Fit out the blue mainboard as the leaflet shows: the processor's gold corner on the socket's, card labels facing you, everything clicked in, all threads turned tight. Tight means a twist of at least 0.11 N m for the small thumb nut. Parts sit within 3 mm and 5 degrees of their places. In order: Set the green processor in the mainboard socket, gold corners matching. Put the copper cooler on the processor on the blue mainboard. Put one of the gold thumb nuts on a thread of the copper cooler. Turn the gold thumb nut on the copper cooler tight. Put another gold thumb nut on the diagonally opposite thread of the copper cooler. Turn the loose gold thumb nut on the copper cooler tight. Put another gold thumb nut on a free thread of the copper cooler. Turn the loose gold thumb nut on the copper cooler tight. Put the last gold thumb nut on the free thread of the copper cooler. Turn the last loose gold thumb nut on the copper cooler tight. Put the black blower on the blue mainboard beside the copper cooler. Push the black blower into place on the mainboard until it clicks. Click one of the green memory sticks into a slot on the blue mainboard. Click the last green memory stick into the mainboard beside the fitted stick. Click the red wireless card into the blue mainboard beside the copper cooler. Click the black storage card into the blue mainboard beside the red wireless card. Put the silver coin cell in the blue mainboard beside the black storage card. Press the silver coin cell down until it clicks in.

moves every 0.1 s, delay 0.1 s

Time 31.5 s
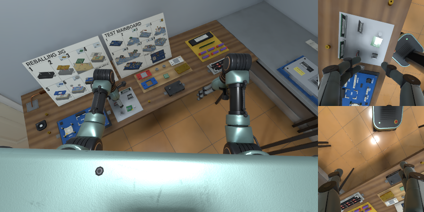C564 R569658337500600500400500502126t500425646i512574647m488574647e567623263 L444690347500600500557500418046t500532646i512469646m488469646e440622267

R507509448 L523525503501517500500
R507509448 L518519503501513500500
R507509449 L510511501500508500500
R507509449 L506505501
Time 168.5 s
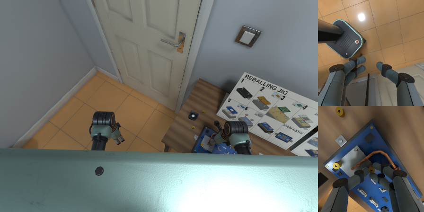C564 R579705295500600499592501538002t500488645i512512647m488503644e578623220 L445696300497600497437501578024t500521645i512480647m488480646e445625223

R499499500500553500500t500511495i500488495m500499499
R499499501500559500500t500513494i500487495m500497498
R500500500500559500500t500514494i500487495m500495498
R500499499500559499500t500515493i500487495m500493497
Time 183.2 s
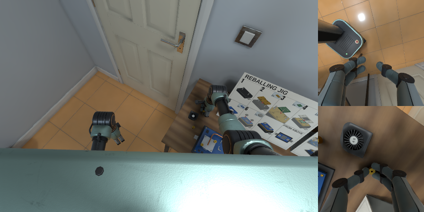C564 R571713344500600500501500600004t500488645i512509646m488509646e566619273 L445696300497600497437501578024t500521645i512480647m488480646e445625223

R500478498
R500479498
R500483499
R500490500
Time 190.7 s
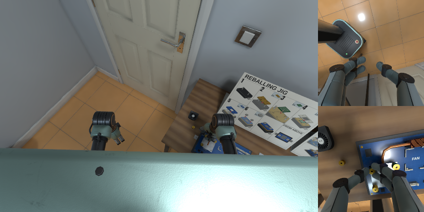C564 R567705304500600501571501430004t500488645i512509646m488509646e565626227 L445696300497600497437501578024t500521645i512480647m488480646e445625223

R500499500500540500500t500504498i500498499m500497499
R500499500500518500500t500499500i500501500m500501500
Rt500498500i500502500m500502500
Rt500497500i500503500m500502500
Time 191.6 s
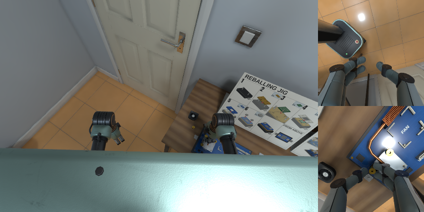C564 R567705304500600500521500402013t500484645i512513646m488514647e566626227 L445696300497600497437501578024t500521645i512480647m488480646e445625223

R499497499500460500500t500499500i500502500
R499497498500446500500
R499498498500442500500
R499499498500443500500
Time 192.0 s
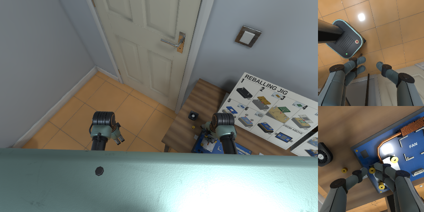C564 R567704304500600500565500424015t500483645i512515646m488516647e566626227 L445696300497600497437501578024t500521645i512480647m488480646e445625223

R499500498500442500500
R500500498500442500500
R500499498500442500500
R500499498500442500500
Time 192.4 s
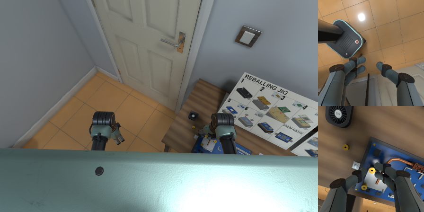C564 R567704303500600500600500498016t500483645i512516646m488516647e565626226 L445696300497600497437501578024t500521645i512480647m488480646e445625223

R500499499500443501500
R500499499500442501500
R501499499500444500500
R501500498500443500500
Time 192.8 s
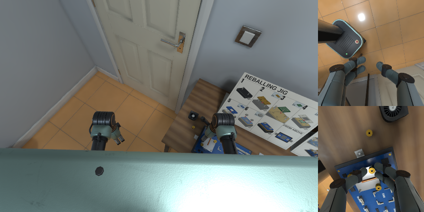C564 R567704303499600499566501575016t500483645i512516646m488516647e566626226 L445696300497600497437501578024t500521645i512480647m488480646e445625223

R501500498500441500500
R501499499500442500500
R501499500500442500500
R501499500500442500500
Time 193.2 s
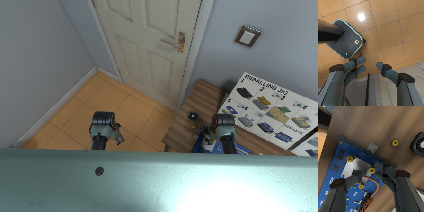C564 R568704303500600499488501599016t500483645i512516646m488516647e566626226 L445696300497600497437501578024t500521645i512480647m488480646e445625223

R501499500500443500500
R501499500500444500500
R501499500500442500500
R500499500500443500500
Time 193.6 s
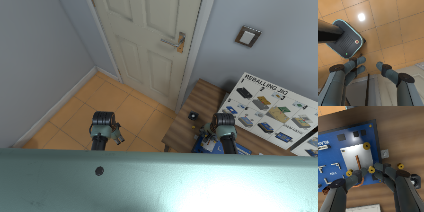C564 R568704303501600499417501555016t500483645i512516646m488516647e566626226 L445696300497600497437501578024t500521645i512480647m488480646e445625223

R500499500500443500500
R500499500500443500500
R499500501500442500500
R499501501500443500500
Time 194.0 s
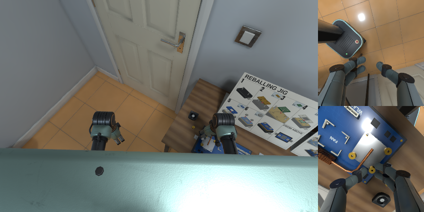C564 R568704303501600500404501473016t500483645i512516646m488516647e566626226 L445696300497600497437501578024t500521645i512480647m488480646e445625223

R499501500500442500500
R499501499500444500500
R499501499500453500500
R499500499500476500500
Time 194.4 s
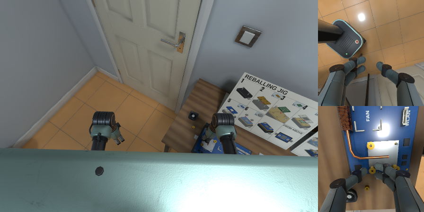C564 R568705304501600500456501410016t500483645i512516646m488516647e566626227 L445696300497600497437501578024t500521645i512480647m488480646e445625223

hold
hold
Rt500503500i500497500m500496500
Rt500504500i500496500m500495500
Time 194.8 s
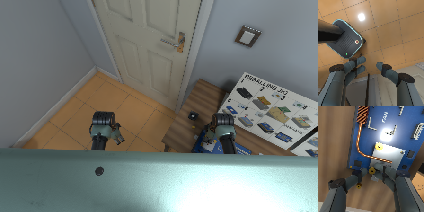C564 R568705304501600500476500403016t500483645i512516646m488516647e565626227 L445696300497600497437501578024t500521645i512480647m488480646e445625223

Rt500504500i500496500m500495500
Rt500504500i500496500m500494500
Rt500499500i500495500m500499500
Rt500502499i500498499m500498499
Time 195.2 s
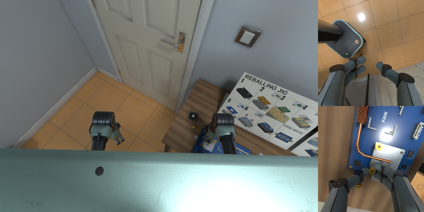C564 R568705304501600500476500403008t500486646i512512647m488511647e565626227 L445696300497600497437501578024t500521645i512480647m488480646e445625223

Rt500506497i500496498m500496497
Rt500508497m500495498
R500499500500502500500
R501499499500521500500t500506498
R501499499500543500500i500496498
R501499498501554500500i500495498m500495498
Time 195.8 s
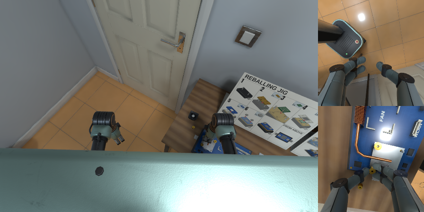C564 R568705304501600500464500407006t500488645i512511646m488510647e566626227 L445696300497600497437501578024t500521645i512480647m488480646e445625223

R501499498501557500500t500506497i500495498
R500499498500557500500t500508497i500494498m500493497
R500499498500558500500
R500499498500558500500
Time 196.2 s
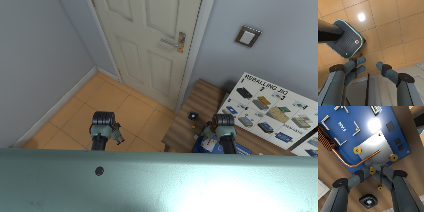C564 R568705304501600500407501463005t500488645i512511646m488510646e566626227 L445696300497600497437501578024t500521645i512480647m488480646e445625223

R500499498500558500500
R499499499500557500500
R499499499500558500500
R499499499501558500500
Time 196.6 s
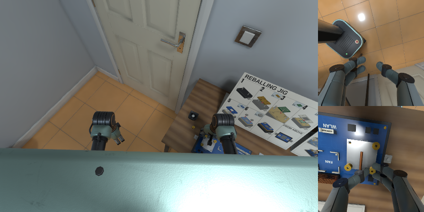C564 R568705303501600499411501546005t500488645i512510646m488510646e566626227 L445696300497600497437501578024t500521645i512480647m488480646e445625223

R499499499501557500500
R499499499500558500500
R499499499500557500500
R499499500500558500500
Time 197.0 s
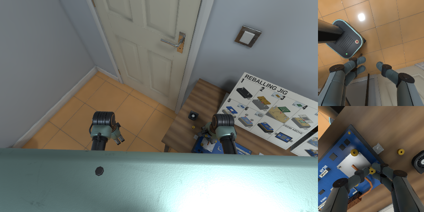C564 R568705303500600499476501597005t500488645i512510646m488509646e566626227 L445696300497600497437501578024t500521645i512480647m488480646e445625223

R499499500500557500500
R499499500500558500500
R499499500501557500500
R499499500501557500500
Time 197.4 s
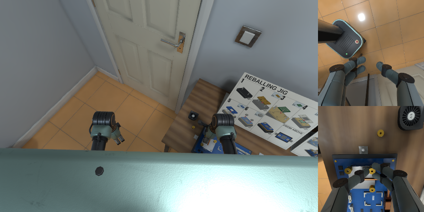C564 R567705303500600499558501581005t500488645i512510646m488509646e566626227 L445696300497600497437501578024t500521645i512480647m488480646e445625223

R499499501500558500500
R500499501500557500500
R500499501500558500500
R500499501500558500500
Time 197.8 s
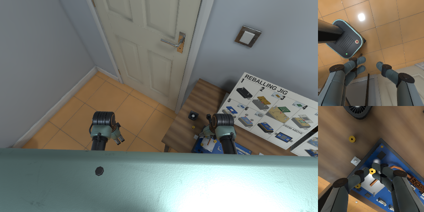C564 R567705303499600500599501510004t500488645i512510646m488509646e565626227 L445696300497600497437501578024t500521645i512480647m488480646e445625223

R500499500500557500500
R501499500500558500500
R501499500500558500500
R501499500500557500500m500494498
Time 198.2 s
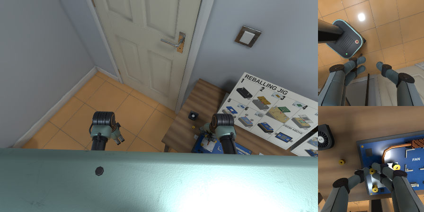C564 R567705304499600500573501432004t500488645i512510646m488510646e566626227 L445696300497600497437501578024t500521645i512480647m488480646e445625223

R501499500500544500500t500504498i500498499m500497499
R500499499500521500500t500499500i500501500m500500499
R500499499t500498500i500502500m500501500
Rt500497500i500503500m500503500
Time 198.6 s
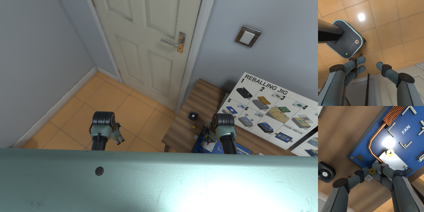C564 R567705304500600501521501402006t500488645i512511646m488510647e566626227 L445696300497600497437501578024t500521645i512480647m488480646e445625223

Rt500497500i500503500m500503500
hold
Rt500499500
Ri500501500m500502500
R500498499500485500500t500499500i500501500m500502500
R499497499500462500500
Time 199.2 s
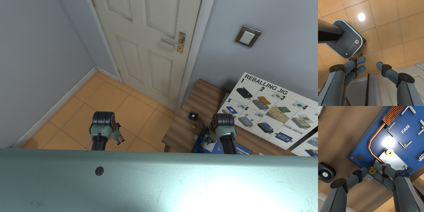C564 R567705304500600501521501402013t500484645i512515646m488514646e566626227 L445696300497600497437501578024t500521645i512480647m488480646e445625223

R499497499500447500500
R499498498500443500500
R499499498500443500500
R499499498500443500500
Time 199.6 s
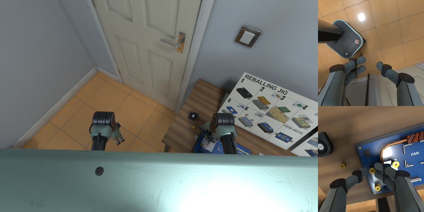C564 R567704304499600500578500438015t500483645i512515646m488515646e566626227 L445696300497600497437501578024t500521645i512480647m488480646e445625223

R499499498500442500500
R500499498501443500500
R500500498500443500500
R500500498500443500500
